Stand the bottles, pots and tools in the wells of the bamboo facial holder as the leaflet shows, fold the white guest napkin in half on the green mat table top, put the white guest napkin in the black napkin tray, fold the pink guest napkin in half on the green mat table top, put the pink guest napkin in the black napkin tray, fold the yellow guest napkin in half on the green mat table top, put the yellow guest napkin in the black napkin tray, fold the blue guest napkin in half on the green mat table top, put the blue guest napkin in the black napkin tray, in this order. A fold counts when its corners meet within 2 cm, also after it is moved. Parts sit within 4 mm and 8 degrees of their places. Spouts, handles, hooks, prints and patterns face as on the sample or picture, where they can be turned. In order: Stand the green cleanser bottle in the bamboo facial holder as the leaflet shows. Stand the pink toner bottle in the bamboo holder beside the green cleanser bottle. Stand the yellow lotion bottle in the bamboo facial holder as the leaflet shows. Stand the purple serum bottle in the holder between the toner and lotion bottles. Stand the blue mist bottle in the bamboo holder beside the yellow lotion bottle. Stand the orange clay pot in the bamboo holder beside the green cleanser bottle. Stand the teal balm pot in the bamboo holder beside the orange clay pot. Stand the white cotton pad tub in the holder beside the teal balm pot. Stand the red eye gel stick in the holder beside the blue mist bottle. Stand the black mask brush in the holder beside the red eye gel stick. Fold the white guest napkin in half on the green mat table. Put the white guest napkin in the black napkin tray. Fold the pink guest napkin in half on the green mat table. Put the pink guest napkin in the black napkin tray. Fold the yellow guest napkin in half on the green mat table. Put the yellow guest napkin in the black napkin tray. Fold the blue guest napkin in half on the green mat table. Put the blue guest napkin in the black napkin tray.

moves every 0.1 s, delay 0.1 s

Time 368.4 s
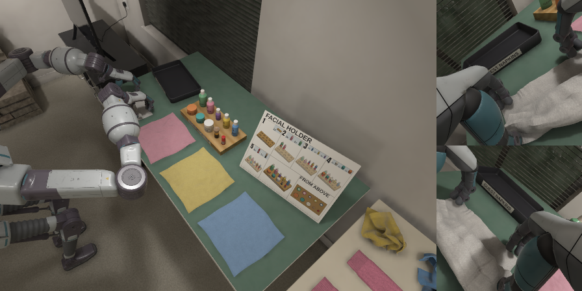C553 R393752508506600504568493573057t521519653i530596655m506596654e412722378 L368758549499600500410499455057t521481653i530404655m506403654e233713566

R510500508504500494500
R508508506502500497500
R504512503501500499500
R502512501
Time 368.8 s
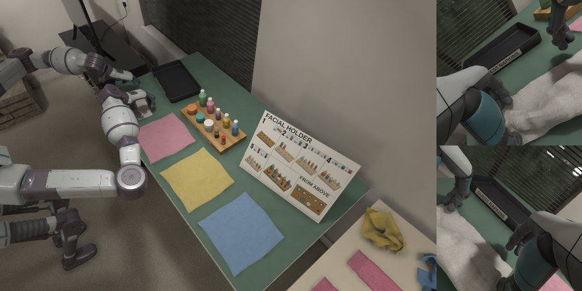C553 R397752510514598510567483572057t521519653i530596655m506596654e412722377 L368758549499600500410499455057t521481653i530404655m506403654e233713566

R501509500
hold
hold
hold
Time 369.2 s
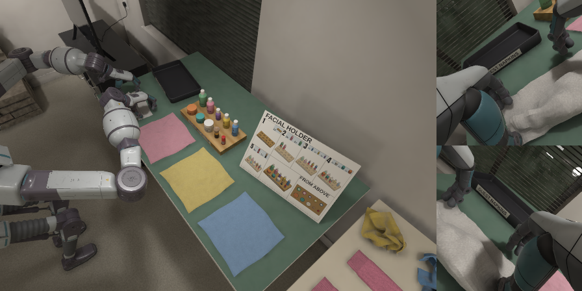C553 R397755510514598511567482572057t521519653i530596655m506596654e412723377 L368758549499600500410499455057t521481653i530404655m506403654e233712566

hold
R500501500
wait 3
R500501501
hold
R500501500
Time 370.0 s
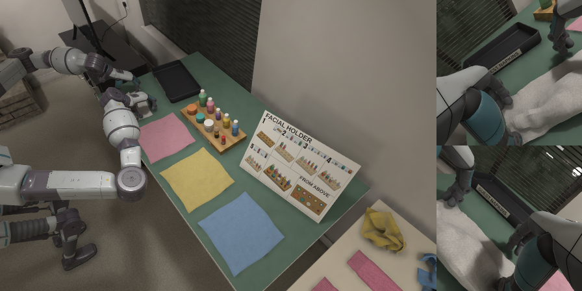C553 R397755511514598511567482572057t521519653i530596655m506596654e412724377 L368758549499600500410499455057t521481653i530404655m506403654e233712566

hold
Rt501501500
hold
R502501501
R505501503
R508500505
R509500505
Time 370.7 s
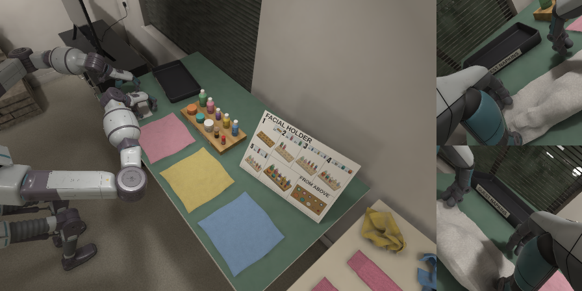C553 R398755511514598510567483572057t522519653i530596655m506596654e412724377 L368757549499600500410499455057t521481653i530404655m506403654e233712566

R509500505
R509500505
R509500505
R509500505t499501500
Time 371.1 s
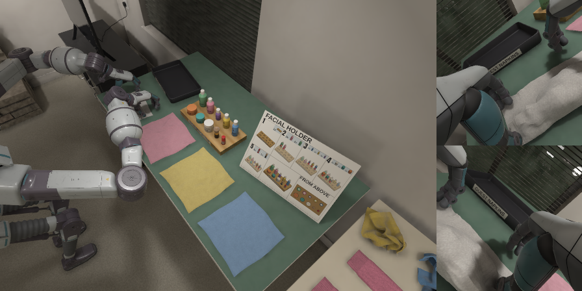C553 R402755513514598510567483572056t522520653i530596655m506596654e412723378 L368758549499600500410499455057t521481653i530404655m506403654e233712566

R508500505
R508501505
R508501505
R509501505
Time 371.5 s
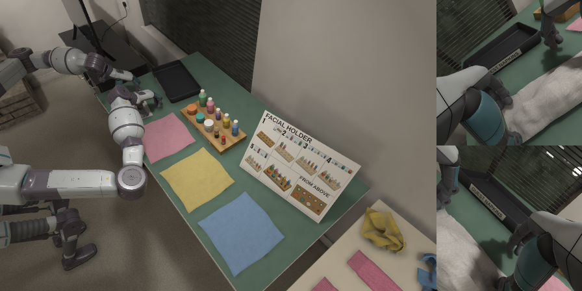C553 R406755515514598510567483572056t521520653i530596655m506596654e412723379 L368758549499600500410499455057t521481653i530404655m506403654e233712566

R509501505
R509501505
R507501503
hold
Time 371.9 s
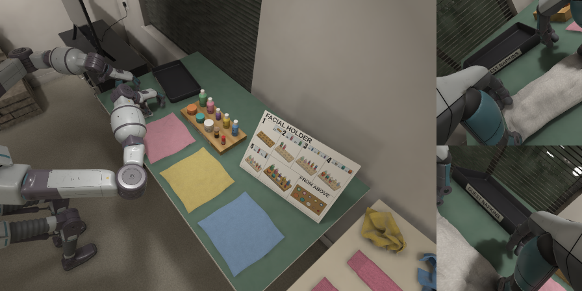C553 R409755517514598510567483572057t521519653i530596655m506596654e412723380 L368757549499600500410499455057t521481653i530404655m506403654e233712566

hold
R501501500
hold
R501497500t500504500i500497500m500497500 L501498500t500495500i500503500m500503500
R500491500500500500500t500505500i500495500m500495500 L501495500t500494500i500505500m500504500
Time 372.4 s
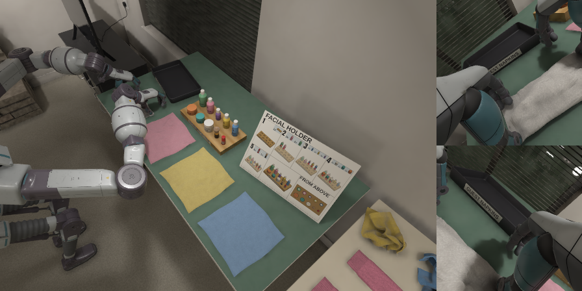C553 R409755517514598510568483572056t521520653i530596655m506596654e412723380 L368757549499600500410499455056t521480653i530404655m506404654e233712566

R499482500499500501500t500505500 L500491500t500494500m500504500
R498474500499500502500t500504500i500495500m500496500 L499487500t500495500i500505500m500504500
R493473497498500503500t500504500i500496500m500496500e504484504 L499485500i500504500m500504500
R485481492497500503500i500498500m500499500e503487502 L499485499t500497499i500502500m500501500e501491502
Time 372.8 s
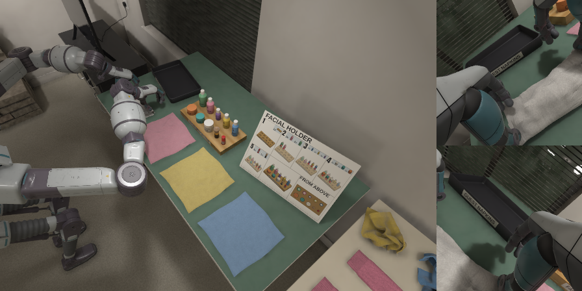C553 R408747517512599509568486572044t522525653i530589655m506590654e413719381 L368753549499600500410499455043t521473653i530410655m506409654e233711566

R479488488497500503500t501511498i500493499m500496499e502492500 L499486498t501489498i500507499m500503500
R476493486497500504500t500501500i500499500m500499500e501497499 L498485497t500499500i500501500m500502500
R475495485497500504500t500506499i500496499m500498500e501497498 L495487495t500496500i500504500
R474496486497500504500t499496501i500503501m500501501 L493489494t499505501i500497500
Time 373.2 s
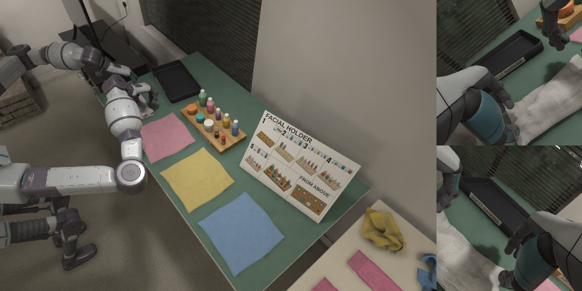C553 R399743511507600505568491572036t522531653i530586654m506588654e413717381 L367747547499600500410499455036t522469653i530414654m506412654e233708567

R475496487497500504500 L492490494i500498500
R477496488497500504500 L492492494
R481497489497500503500i500501500 L494493494t500502500
R485498492498500502500 L496495495
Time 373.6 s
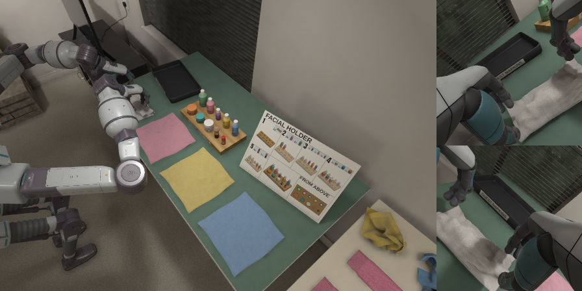C553 R389741506502600502569497573040t521528653i530588655m506588655e413717381 L364743545499600500410499455039t521472653i530412654m506412654e231707567

R491499495498500502500 L497497497
hold
hold
R500500500
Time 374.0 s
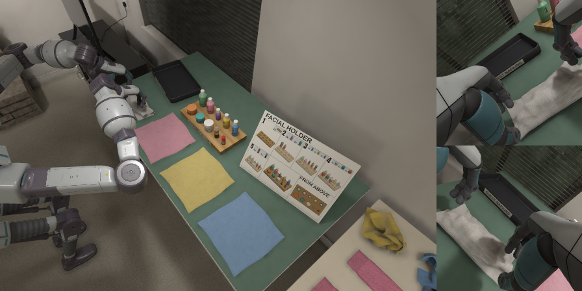C553 R387741505500600500569499573040t521528653i530588655m506588655e413717381 L363743544499600500410499455040t521472653i530412654m506412654e230706567

hold
R501502500t500498500i500502500m500502500 L501502500t500496500i500503500m500503500
R504506502500501500500 L502506502500501500500t500495500i500504500m500504500
R507512504500502500500i500501500m500501500 L504512503500503500500i500504500m500504500
R509516505500504500500e499504501 L505517505499504500500t500497500i500501500m499500500
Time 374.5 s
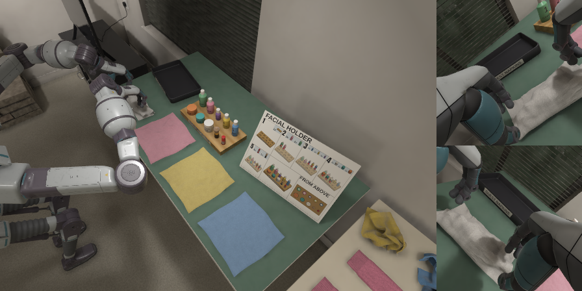C553 R388742505500600500569499572043t521527653i530590655m506590655e413718381 L363744545499600500410499456033t521469653i530415654m506415654e230707567

R509519505 L505521505499503500500t501490498i500506499m500503500
R507521504500502500500 L503522503500502500500t500499500i499500500m500499500
R504522502500501500500 L501521501t500495499i500504500m500503500
R501519500 L500519500t499505501i500498501m500500501
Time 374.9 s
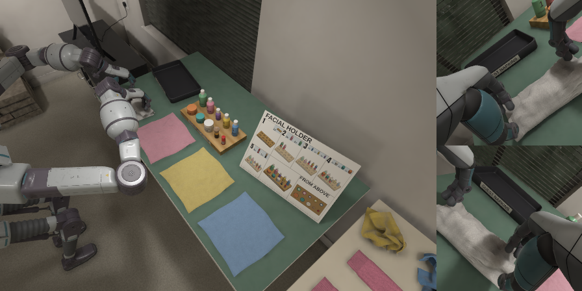C553 R391750507500600500572500569043t521526653i530590655m506590655e412721381 L365752546499600499408499460026t522463652i530418654m506416654e230711566

R500516500 L500516500e499503499
R499513500 L500512500t500504501m500499500
R500508500 L500507501
R500504499
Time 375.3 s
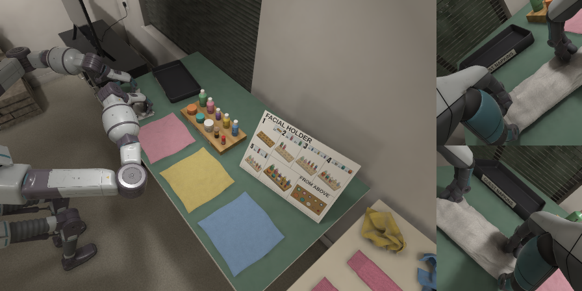C553 R391756507500600500572500569043t521526653i530590655m506590655e411724380 L365758546499600499408499460029t521467653i530417655m506417655e230712566

hold
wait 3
L500501500i500499500
R500502500 L500502500
R500503500
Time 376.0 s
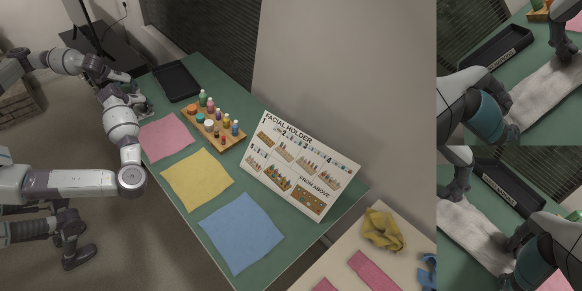C553 R391757507500600500572500569043t521526653i530590655m506590655e411724380 L365759546499600499408499460030t521467653i530417655m506416654e230712566

R500504500 L500503500
hold
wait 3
R500503500 L500503500i500498500
L500504500
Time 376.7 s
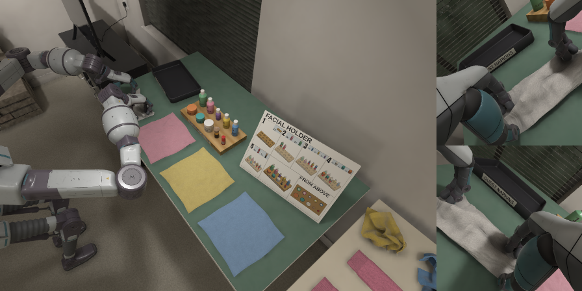C553 R391757507501600501572499569043t521526653i530590655m506590655e411725380 L365759546499600500408499460030t521467653i530417654m506416654e229712566

Ri499500500
Lt500501500
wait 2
Rt500504500i500496500m500496500 L501503501t500505500i500495501m500496500
R499503499t500505500i500495500m500495500 L502503501t500510500i500490501m500493500
R498504498t500505500m500495500 L504503502t500515499i499484500m500490500
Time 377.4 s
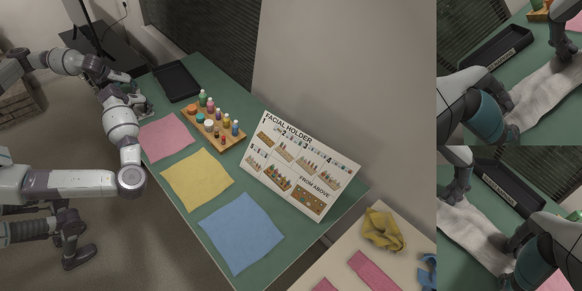C553 R391757507501600501572499569041t521528653i529589655m506588655e411725380 L365759546499600499408499460033t521469653i530416654m506414654e230712566

R497504497t500505500i500494500m500495500 L504503502t500515499i499482500m500491500
R497503497t500505500i501494500m500495500 L504504502t500508500i500484500
R497504497t500504500i501494500m500495500 L504503502t500500501i500489500
R497504498t500504500i500493500m500495500 L504503502
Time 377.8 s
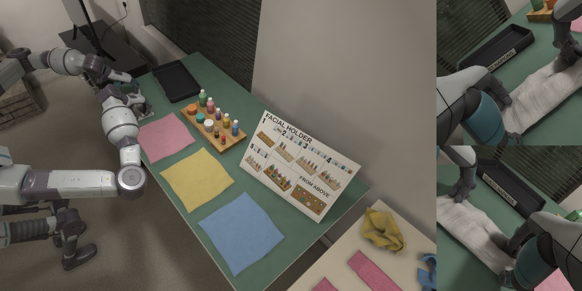C553 R390757506501600501572499569029t521534653i530584655m506582655e411725379 L366759547500600500408499460060t521484653i529401654m506405654e231713566

R497504498t500504500i500496500m500495500 L505503502t500496500i500495500
R497504497t500504500i500498499m500495500 Lt500494500i501503501m500501500
R497504497t500505500m500495500 Lt501489499i501509500m500503500
R497504497t500505500m500495500 L501503501t501484498i500512500m500504499
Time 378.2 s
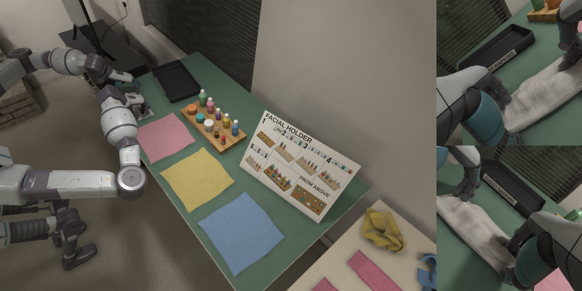C553 R389757505501600501572499569020t522539653i530582655m506576655e411725379 L368759547499600500408499460058t521480653i529398654m506405654e232713566

R497503498t500504500m500495500 Lt501486498i500512499m500504499
R497503498t500504500m500495500 Lt500494499i500509500m500503500
R497503498t499504500m500495500 Lt499500500m500503500
R497503498t499504500m500495500 L499504500t499503501i500505500
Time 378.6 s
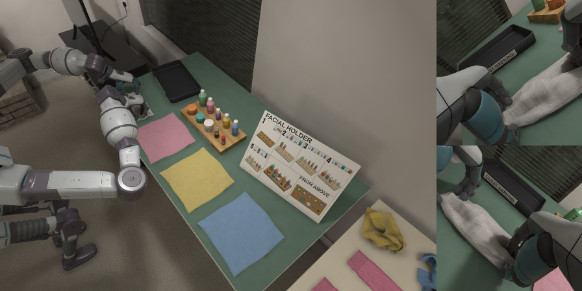C553 R388757504501600501572499569012t522543653i530581654m506571655e411725378 L368759547500600500408500460038t522466652i530405654m506409653e232713566

Rt499504500m500495500 Lt500503501i500504500
Rt500504500m500495500 Lt500503501m500501501
R500503500t500504500m500495500 L499503500
Rt500505500m500495500
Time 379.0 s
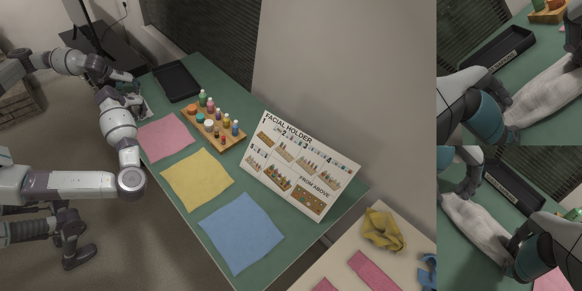C553 R387757503501600500572499569005t522548654i530581654m506566655e411725378 L368759547500600500408500460041t522469653i530405655m506411654e232713566

Rt500506499m500499499 L499504500t500501500
Rm500499499 Lt500501500
Rt501513496i500493499m500495498
Rt502523491i499487496m501491496 Lt500501500
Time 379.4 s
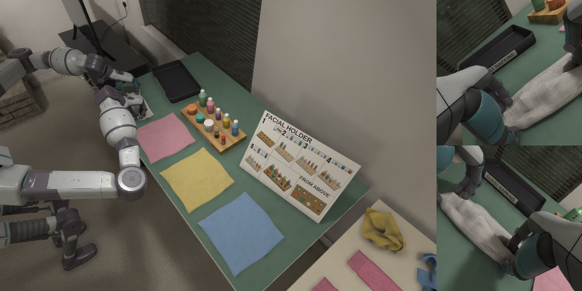C553 R387757503500600500572499569002t522550654i530581654m506564655e411725378 L368759547500600500408500460042t521470653i530405655m506412655e232713566

Rt503529487i499482494m501488494 Lt500501500
Rt502528487 L499503500
Li500504500
Ri500488496
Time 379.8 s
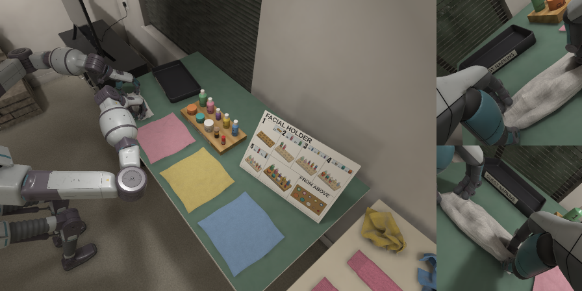C553 R387757503501600500572499569000t524555653i529574653m505563654e411725378 L368759547500600500408500460043t521471653i530405655m506412655e232713566

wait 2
L500504500499500502500t500503500i500502499m500498500
L501505501498500504500t500511501i500495500m500490501
L501505501497500505500t500519501i500488500m500481500
L501505502497500505500t500520500i500485500m500480500
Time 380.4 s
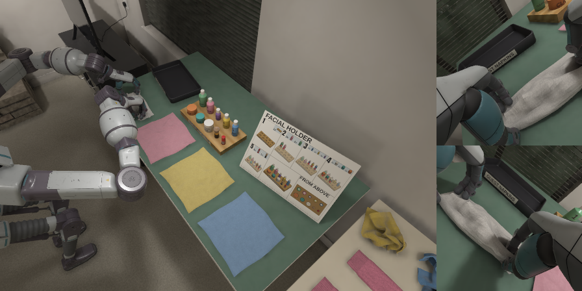C553 R387757503501600500572499569000t524555653i530574653m505563654e411725378 L368759547499600499408498460047t521475653i530405654m506410655e233713566

L502504503497500505500i500484500m500481500
L503504504498500505500i500484499m500485499
L503504504498500504500i500485500m500487500
L502504504i500487499
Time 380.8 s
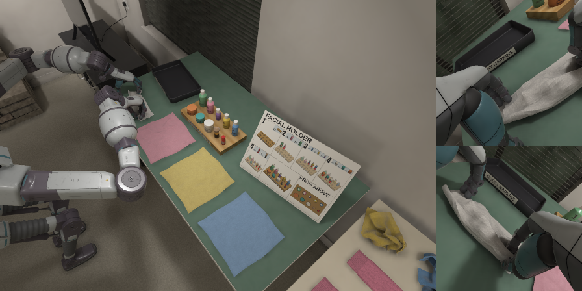C553 R387757503501600500572499569000t524555652i530574653m505563654e411726378 L368758548494600496409493460080t521494653i530395655m506392654e235712566

Li500488499m499493500
L501506503m499495500
L501505503
L501504504i500497500m499496501
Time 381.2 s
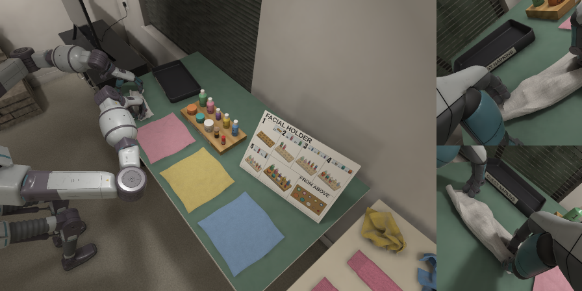C553 R387757503501600500572499569000t524555652i530574653m505563654e411726378 L368758548493600495408492461088t521495653i530385654m506388653e236712566

L502503504i500499500
L501502504i500501500
L501503504i500502500m499497501
L501503504i500502500
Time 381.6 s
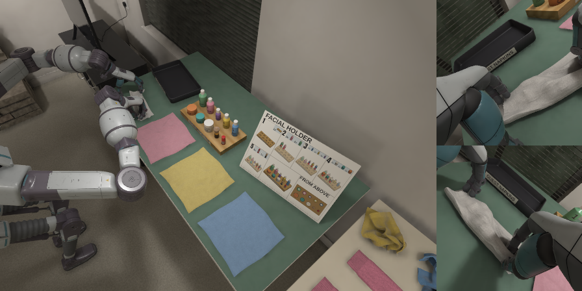C553 R387757503500600500572499569000t524555653i530574653m505563654e411726378 L369758549493600495408491461088t521495653i530384654m506388654e236712566

L501503504i500503500
Li500503500m498497501
Li499504501
hold
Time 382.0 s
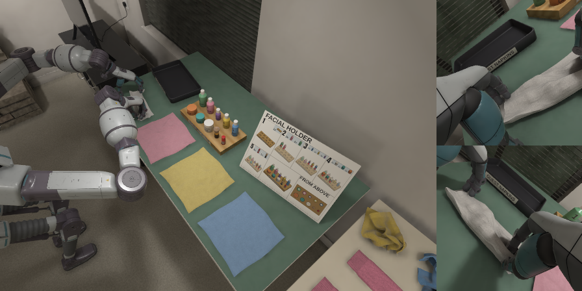C553 R387757503500600500572499569000t524555653i530574653m505563654e411726378 L369758549492600495408491461086t521495653i530388654m506389654e236712566

Li499503501
hold
L499503502t500499500i499501500m499497501
L499502502t500496500i500503500m500503500
L500500502500499500500t500492500i500506500m500507500
L500498501t500490500i500509500m500511500
L500495500501500499500t500489500i500511500m500512500
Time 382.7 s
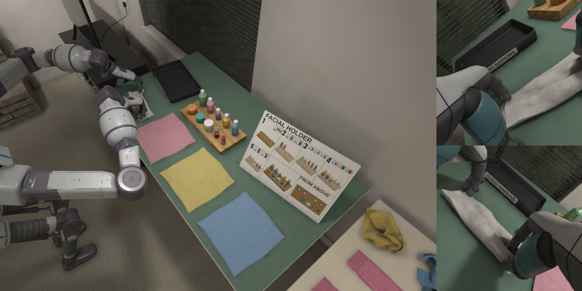C553 R387757503500600500572500569000t524555653i530574653m505563654e411726378 L369758550493600495409492460076t521490653i530393655m505394655e236712566

L500493499501500499500t500489500i500511500m500512500
L501493499501500499500i500510500m500505500
L501493498501500499500t500498500i500505500m500505500
L501493497501500498500t500498500i500503500
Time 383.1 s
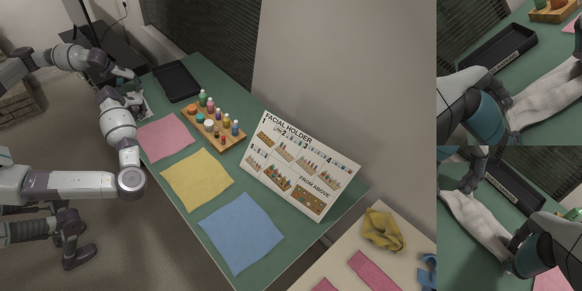C553 R387757503500600500572500569000t524555653i530574653m505563654e411725378 L369754549495600497408494460052t521478653i530407655m505406655e236711566

L500495495502500498500t500499500i500503500
L500498494502500498500t501492499i500507499m501503499
L500500493t500499500i500500499m501500500
L500501494500500499500i500498500m500499500
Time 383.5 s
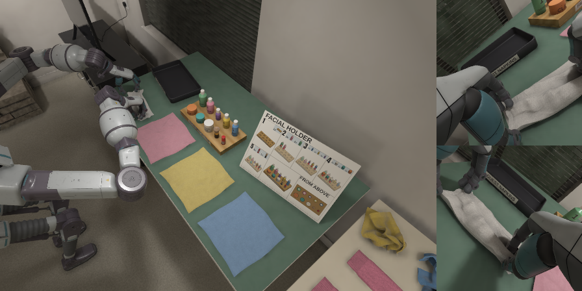C553 R387757503500600500572500569000t524555653i530574653m505563654e411725378 L369753547497600499408497460044t522474653i530411654m506409654e235711566

L500501495501500499500
L500501496501500499500
hold
L500501499
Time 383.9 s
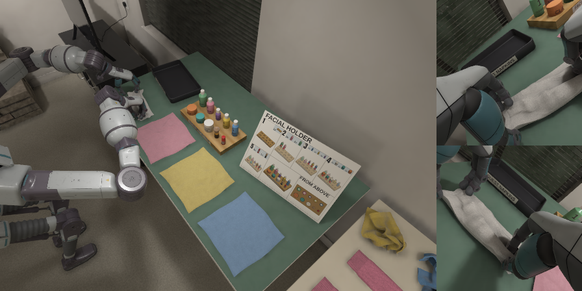C553 R387757503500600500572500569000t524555653i530574653m505563654e411725378 L369753545499600500408499460048t521476653i530408655m506408655e235712566

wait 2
Li500501500m500501500
L500502500t500496500i500504500m500504500
L500503500t500495500i500505500m500505500
L500506500i500505500m500505500
L501507500t500496500i500504500m500504500
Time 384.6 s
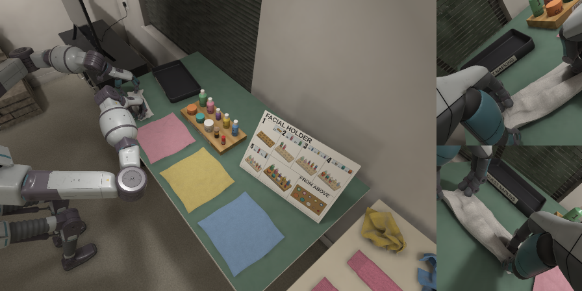C553 R387757503500600500572500569000t524555653i530574653m505563654e411725378 L369754545499600500408498460041t522473653i530412655m506412655e235712566

L500508500t500501500i500501500m500501500
L500507500t500493499i500505499m500502499
L500507500t499500500i500501500m500501500
L500507500t500498500i500502500m500501500
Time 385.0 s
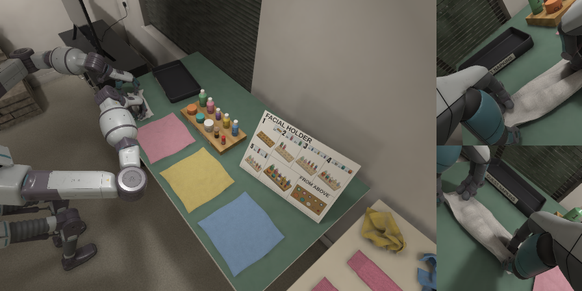C553 R387757503500600500572500569000t524555653i530574653m505563654e411725378 L369756545499600500408498460036t522471653i530415655m506414654e234713566

L500506500t501493499i500505499m500504500
L500504500t500499500i500501500m500501500
Lt500501500i500498500
Lm500498500
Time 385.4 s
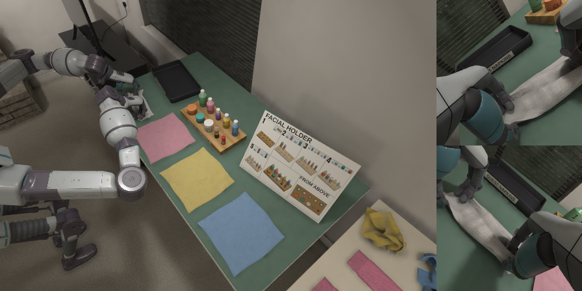C553 R387757503500600500572500569000t524555653i530574653m505563654e411725378 L369759545498600499408498460027t522465652i530419654m506417654e234714566

hold
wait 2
L501501500
L501502500
L500503500
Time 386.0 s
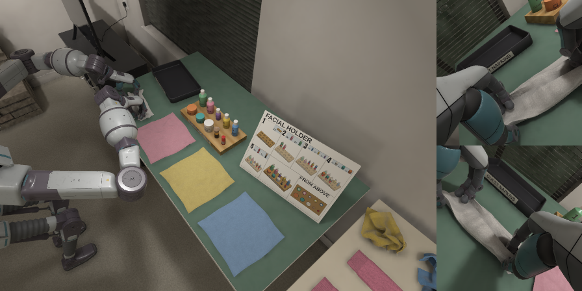C553 R387757503500600500572500569000t524555653i530574653m505563654e411725378 L369759545499600500408499460033t521469653i530415654m506415654e234714566

hold
L500503500
Li500500501
hold
Lm500500501
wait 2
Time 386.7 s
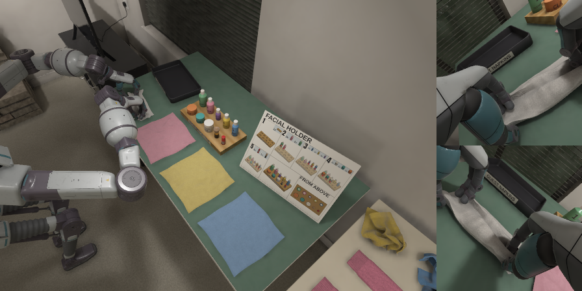C553 R387757503501600500572499569000t524555653i530574653m505563654e411726378 L369759545499600500408499460033t521469653i530416655m506415655e234714566

Li501501500m500501500
Lt500497501i500505500m500505500
L499503500t500496501i500506500m500506500
L498503499i500506500m500506500
L497503499t500494500i500507500m500506500
Lt500494499i500501499m500506499
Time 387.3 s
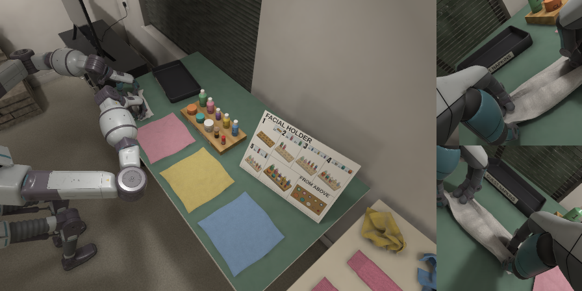C553 R387757503500600500572500569000t524555653i530574653m505563654e411726378 L369759544499600500408499460025t522466654i530420655m506421655e234714566

L498503500t500494499i500501499m500506499
L498503499t500495500m500506500
L497502499
Lt500496500m500505500
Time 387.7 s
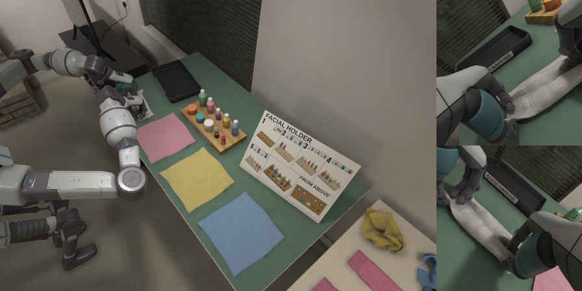C553 R387757503500600500572500569000t524555653i530574653m505563654e411726378 L368759544499600500408499460015t522459653i530421655m506428654e233714566

L498502500t500495500m500506500
Lt500495500m500506500
L499503500t500495500m500506500
Lt500494499m500500499
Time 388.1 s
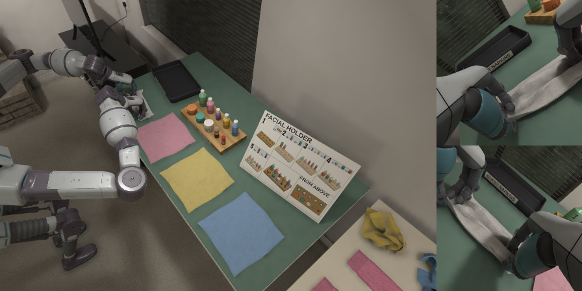C553 R387757503500600500572500569000t524555653i530574653m505563654e411725378 L367759544499600500408499460009t522456654i530421655m506433655e233714566

L499503500t500493499
Lt500493499
hold
Lt500494500
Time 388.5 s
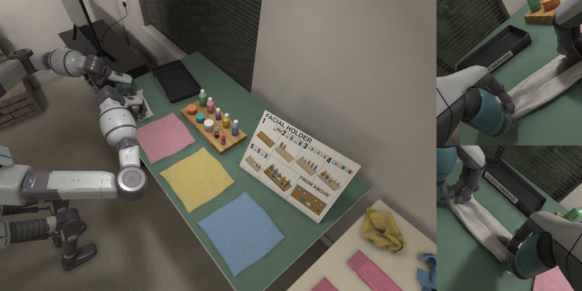C553 R387757503500600500572500569000t524555653i530574653m505563654e411726378 L367759544499600500408499460004t522451654i530421655m505432655e232714566

Lt500492497i500505499m500503499
Lt502481493i500512497m501507497
Lt503471487i500519494m501511495
L500502501t503473487
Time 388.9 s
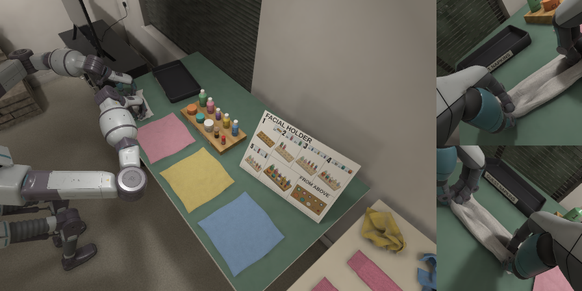C553 R387757503500600500572500569000t524555653i530574653m505563654e411726378 L367759544499600500408499460000t523446653i530427653m506432655e233714566

hold
Lt502474488m501511495
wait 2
R500498501 L500498501
R501492502 L500492501
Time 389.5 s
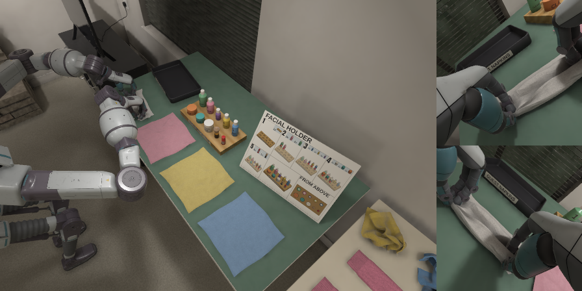C553 R387757503500600500572500569000t524555652i530574653m505563654e411725378 L367758544499600500408499460000t523445652i531427653m506432654e233714566

R503484504 L500484502
R504477505 L499478502
R505473506501500499500 L500475504500499499500
R507473508 L502475505
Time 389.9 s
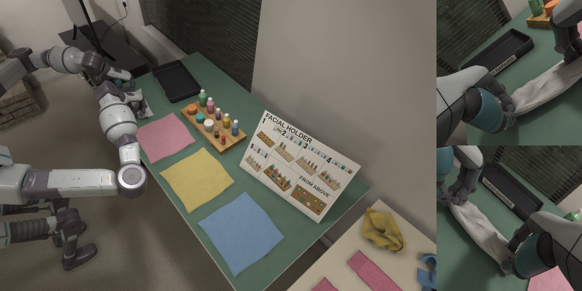C553 R389749505501600501572499569000t524555652i530574653m506562654e412722381 L367751545499600500408499460000t523445652i531427653m506433654e233712566

R509476510501499498500e503485507 L504476507501499499500
R511477511501499498500e503484507 L506476508502499498500
R511477511502499498500 L507477509502499498500
R511477510502499498500 L506476509502499498500e504488502
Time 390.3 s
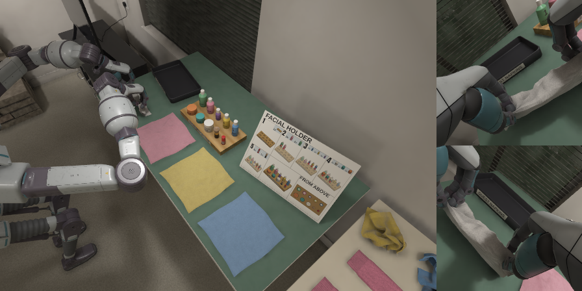C553 R393739509503600502571496570000t524555652i530574653m506562654e413716384 L369741548502600501409502459000t523445652i531427653m506433654e235709567

R512477510502498498500 L506477509501499498500
R512477510502498498500 L506477509501499498500
R512477511501499498500 L506477509502499498500
R511477511501499498500 L506477509502498498500
